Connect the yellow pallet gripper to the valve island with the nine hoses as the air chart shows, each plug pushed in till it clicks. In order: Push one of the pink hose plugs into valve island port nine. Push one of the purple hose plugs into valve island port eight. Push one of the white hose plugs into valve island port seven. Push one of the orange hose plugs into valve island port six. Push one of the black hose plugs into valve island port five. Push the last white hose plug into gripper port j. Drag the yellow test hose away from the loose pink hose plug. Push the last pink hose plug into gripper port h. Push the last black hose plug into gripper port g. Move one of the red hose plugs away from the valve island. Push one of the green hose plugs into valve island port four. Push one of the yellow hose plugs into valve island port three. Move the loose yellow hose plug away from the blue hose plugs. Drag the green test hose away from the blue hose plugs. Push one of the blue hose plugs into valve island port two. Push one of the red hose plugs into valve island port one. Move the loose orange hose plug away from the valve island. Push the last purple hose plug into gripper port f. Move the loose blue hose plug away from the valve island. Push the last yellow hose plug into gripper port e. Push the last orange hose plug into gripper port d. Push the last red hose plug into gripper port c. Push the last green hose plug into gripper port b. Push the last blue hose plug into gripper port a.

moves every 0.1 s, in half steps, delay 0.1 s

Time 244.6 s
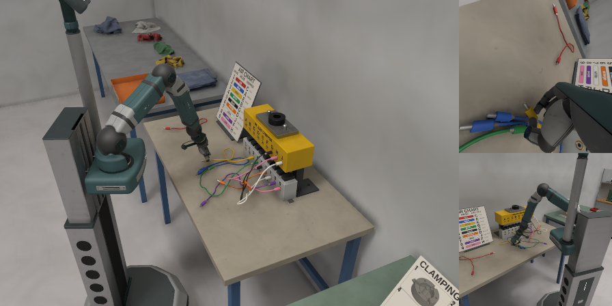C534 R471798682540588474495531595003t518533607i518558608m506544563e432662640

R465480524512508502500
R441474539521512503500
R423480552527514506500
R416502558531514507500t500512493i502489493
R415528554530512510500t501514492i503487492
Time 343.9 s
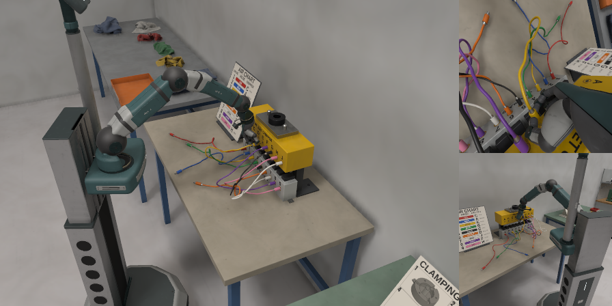C534 R531759657557574464468560573002t518534606i522557608m507546562e447657618

hold
R500498500t503510495
hold
hold
hold
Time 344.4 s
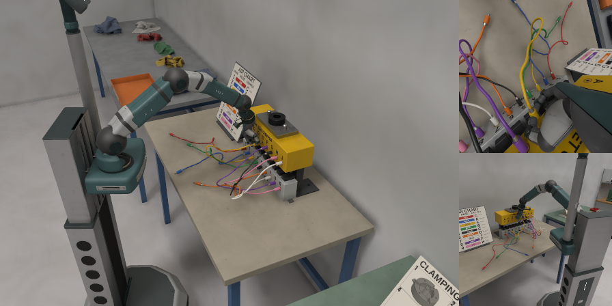C534 R531759657557574464468560573003t519534606i522557608m507546562e447657618

hold
hold
hold
hold
hold
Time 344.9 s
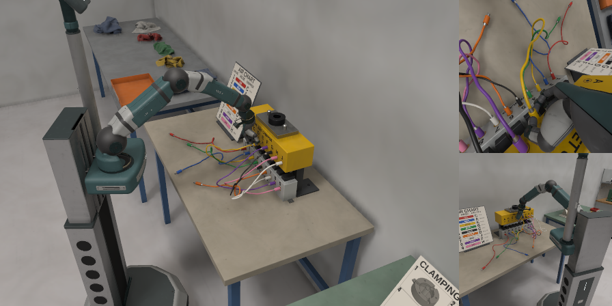C534 R531758657557574464468560573003t519534606i522557608m507546562e447657618

R502500500503502493500
R502500502508504489500
R502498502510506486500
R502498502510506488500
R507498503507504493500
